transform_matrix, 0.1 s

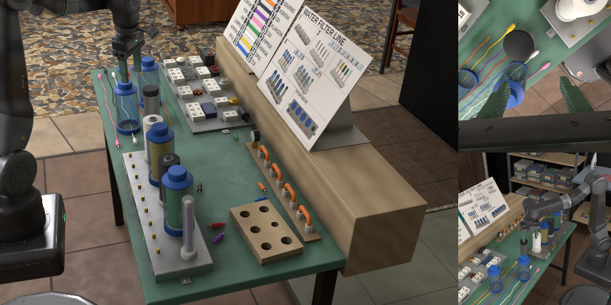R 404 320 249, 1 0 -100, -54 -84 0, 69. Base. Camera 330 -1165 957, 21 80 -56, 97 -23 2
matrix: 0.840 -0.542 0.006 0.404 -0.542 -0.840 0.001 0.320 0.004 -0.004 -1.000 0.249; gripper: 0.069
base: 0.000 0.000 0.000

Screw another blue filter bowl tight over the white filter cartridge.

matrix: 0.962 -0.273 -0.001 0.396 -0.273 -0.962 0.008 0.358 -0.003 -0.008 -1.000 0.250
